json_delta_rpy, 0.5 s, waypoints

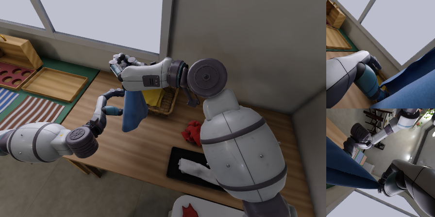R 741 66 464, 53 83 -20, -84 54 0, 0, tips 17 51 153, 30 61 155, 5 63 154. L 774 124 207, 85 -44 -28, -46 -89 0, 84, tips 21 -5 153, 30 -110 154, 6 -110 154. Base. Camera 441 -191 777, 54 22 -81, 46 -89 7

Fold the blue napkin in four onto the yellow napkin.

{"right": {"position": {"x": 0.2, "y": 0.1, "z": 0.3}, "thumb": {"thumb_x": 6.0, "thumb_y": 17.2, "thumb_z": -5.8}, "index": {"index_x": -1.1, "index_y": -10.2, "index_z": -3.9}, "middle": {"middle_x": 0.5, "middle_y": -3.5, "middle_z": -1.6}}, "left": {"position": {"x": -3.3, "y": -3.0, "z": -1.0}, "grip": 0.57, "thumb": {"thumb_x": 0.1, "thumb_y": -6.6, "thumb_z": 0.0}, "index": {"index_x": -0.1, "index_y": 10.4, "index_z": 0.0}, "middle": {"middle_x": 0.1, "middle_y": 9.5, "middle_z": 0.0}}, "base": {"forward": 0.9, "left": 0.2, "turn_left": 0.0}}
